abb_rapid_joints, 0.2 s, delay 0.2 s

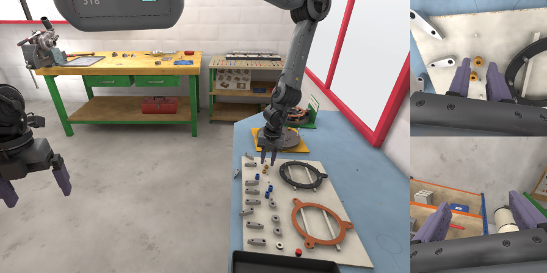R joints 65 56 -95 125 -76 -26 157, 308 -243 259, 0 0 -100, 0 100 0, 94. L joints 12 76 -88 98 -15 -22 56, 128 458 48, 0 0 -100, 64 77 0, 28. Torso joints 619. Base. Camera 753 -5 613, -82 25 -52, 30 95 -1
T_ROB_R: MoveAbsJ [64.5,56.1,-94.8,125.5,-76.3,-26.4,156.8], vmax, fine, tool0;
T_ROB_R: g_MoveTo 94.0;
T_ROB_L: MoveAbsJ [12.1,75.6,-88.3,98.2,-15.1,-22.2,55.8], vmax, fine, tool0;
T_ROB_L: g_MoveTo 28.3;
Set_torso [618.5];
Set_base [0.0,0.0,0.0];

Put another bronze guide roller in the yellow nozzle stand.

T_ROB_L: MoveAbsJ [11.6,72.9,-88.4,94.7,-14.2,-21.3,54.8], vmax, fine, tool0;
Set_base [-0.1,0.0,0.0];
